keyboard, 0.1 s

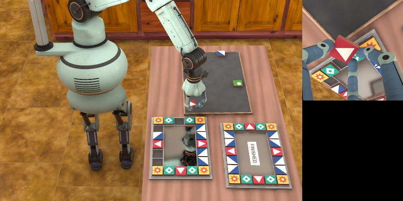R 131 1269 1294, 1 100 -1, 39 -2 -92, 32, tips 0 -44 147, 12 8 146, -12 7 146. Base. Camera 2104, -3 69 72, 100 4 0

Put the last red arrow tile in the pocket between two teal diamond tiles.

> a12 f4 s11 e4 x15
